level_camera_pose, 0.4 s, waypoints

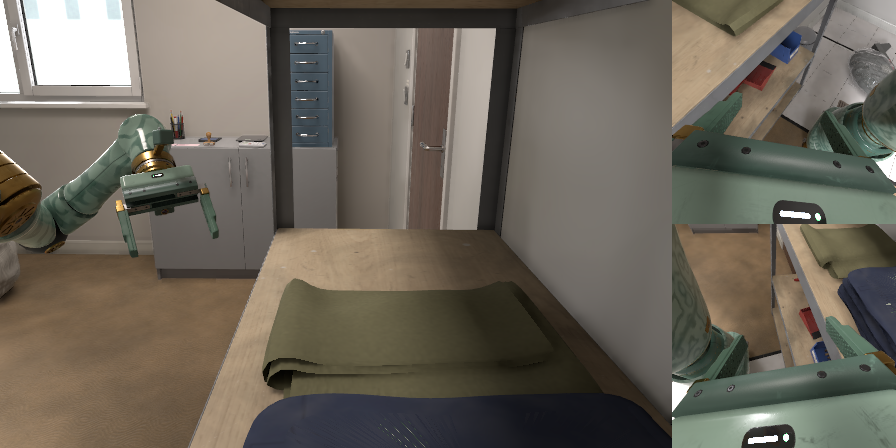R -242 221 187, 26 57 78, 95 -28 -11, 110. L -247 254 716, 39 63 -68, -90 10 -42, 110. Camera 1193, 0 31 95, 100 0 0
R440555297526557578595472489110 L438564429539563432410510458110

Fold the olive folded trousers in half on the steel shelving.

L441565425540557428410512459101
